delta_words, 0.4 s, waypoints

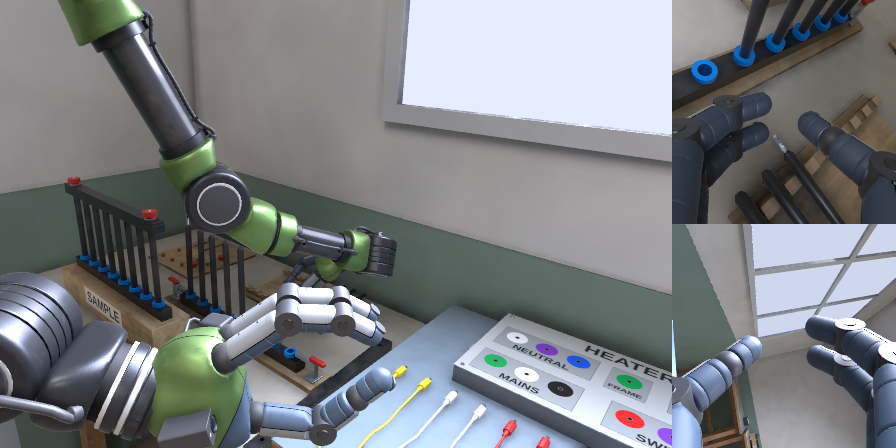R 26 197 286, 96 -25 7, -25 -97 -2, 30, tips 0 -24 146, 12 23 147, -12 23 147. L -85 500 976, -77 63 11, -11 -30 95, 18, tips 0 18 145, 12 -17 146, -12 -17 147. Base. Camera 619, 1 34 94, 100 -3 0

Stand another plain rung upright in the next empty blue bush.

R right 0t500500500i500500500m500500500 L right 30 down 20 away 32 tipaway 4 ccw 14 tipright 22 open 1t500500500i500500500m500500500
